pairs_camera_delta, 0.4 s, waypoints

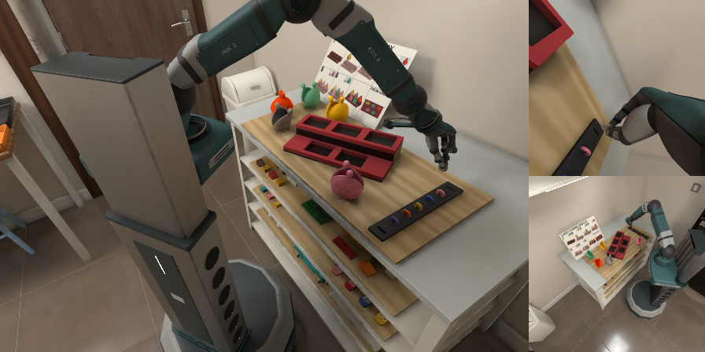R 496 -37 833, 28 92 28, 86 -37 35, 0, tips 15 39 124, 17 53 126, 7 45 63. Base. Camera 1440, -9 -77 -63

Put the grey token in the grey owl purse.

position x=-76 y=-90 z=+5 rotation rx=+3.3 ry=-2.4 rz=-0.2 thumb thumb_x=+2 thumb_y=+13 thumb_z=-4 index index_x=+2 index_y=-13 index_z=-5 middle middle_x=+0 middle_y=+0 middle_z=+0 | base forward=+0 left=+0 turn_left=+0.0
